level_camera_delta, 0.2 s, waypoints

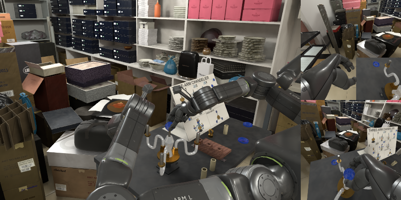R 91 449 863, -49 87 0, 0 0 100, 33, tips 15 21 124, 24 68 125, 6 70 125, -10 43 56, -22 42 51. L -78 415 724, 21 86 46, 91 0 -41, 24, tips 15 -28 124, 24 -66 125, 6 -66 125, -10 -40 66, -22 -39 60. Base. Camera 666, 0 36 93, 100 -1 0

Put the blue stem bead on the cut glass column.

R500521501500500500485t501515497i499492498m500492498r500500500l501499500 L500500500500500500501t500500500i500500500m500500500r500500500l500500500
